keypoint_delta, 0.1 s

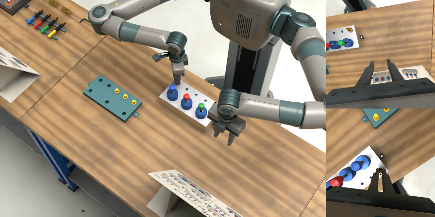R -7 1614 1079, 0 100 0, -12 0 99, 12. L 162 1489 732, 0 100 0, 78 -1 -62, 48. Base. Camera 1701, -4 86 50, 100 4 0

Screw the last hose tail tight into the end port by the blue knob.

R500500501510500489493499516 L500500500 B500500500
